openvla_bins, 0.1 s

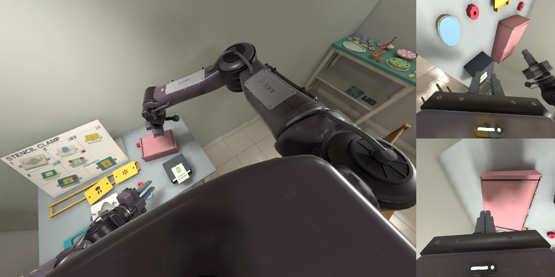R -268 -41 722, -32 25 92, 31 94 -15, 0. L -247 202 588, 30 -38 87, -24 -92 -32, 22. Base. Camera 727, 0 -51 -86

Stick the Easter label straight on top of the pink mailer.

128 128 128 128 128 128 12 147 132 131 141 129 127 51 128 128 128
